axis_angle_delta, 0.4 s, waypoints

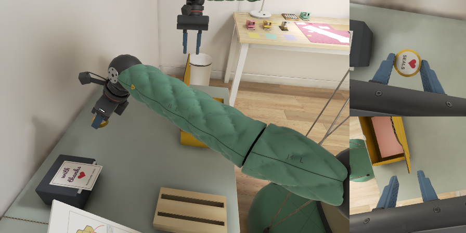R 680 -184 986, -3 31 -95, 100 -1 -3, 36. L 925 135 886, 53 -6 -85, -11 -99 0, 47. Base. Camera 637 595 1328, 10 -75 -65, -99 -14 2

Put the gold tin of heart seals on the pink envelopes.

right position: 0.0 0.0 0.0; rotation: -0.87 0.49 0.05 0.1
left position: -14.7 7.9 -0.1; rotation: -0.14 0.09 0.99 1.9; gripper: 3.7
